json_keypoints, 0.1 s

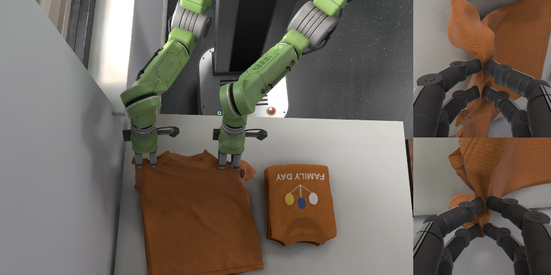R 494 -378 165, 36 -10 -93, 93 11 34, 0, tips 18 -4 148, 18 12 148, -18 8 148, -18 -7 148. L 513 -148 165, 41 -7 -91, 91 -5 41, 0, tips 18 9 146, 18 -8 147, -18 -9 147, -18 6 147. Base. Camera 705 -216 1203, -25 1 -97, 5 100 0
{"right": {"points": [451.6, -365.5, 276.7, 485.0, -378.7, 161.7, 503.6, -376.5, 168.6], "thumb": [17.7, -3.6, 148.0], "index": [18.4, 12.0, 147.9], "middle": [-18.4, 7.9, 148.0], "ring": [-18.4, -7.0, 147.9]}, "left": {"points": [463.9, -139.4, 274.5, 521.9, -148.3, 169.3, 503.6, -147.3, 161.1], "thumb": [18.0, 8.6, 146.0], "index": [18.4, -7.5, 146.7], "middle": [-18.4, -8.5, 147.2], "ring": [-18.4, 6.5, 147.2]}, "base": [0.0, 0.0, 0.000]}

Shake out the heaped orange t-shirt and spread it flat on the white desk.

{"right": {"points": [451.5, -367.6, 266.5, 482.5, -380.3, 150.8, 501.3, -378.4, 157.4], "thumb": [18.1, 23.6, 130.6], "index": [18.4, -26.8, 124.2], "middle": [-18.4, -28.7, 123.4], "ring": [-18.4, 29.6, 123.3]}, "left": {"points": [464.5, -139.4, 266.2, 518.6, -148.1, 159.0, 500.1, -147.0, 151.5], "thumb": [18.5, -14.3, 132.9], "index": [18.4, 26.6, 124.9], "middle": [-18.4, 26.7, 124.0], "ring": [-18.4, -29.0, 123.6]}, "base": [-0.1, 0.0, 0.000]}
